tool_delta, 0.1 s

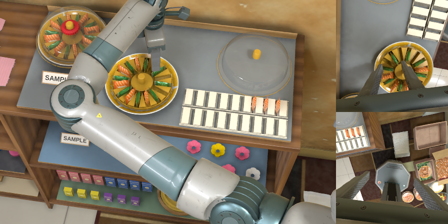R 426 1068 575, 0 100 0, 88 0 -47, 128. L -55 1286 943, 0 100 1, 18 1 -98, 53. Base. Camera 2213, -1 86 51, 100 1 0

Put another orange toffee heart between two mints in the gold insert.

R500500500500500500500 L570543500500501511500 B500500500
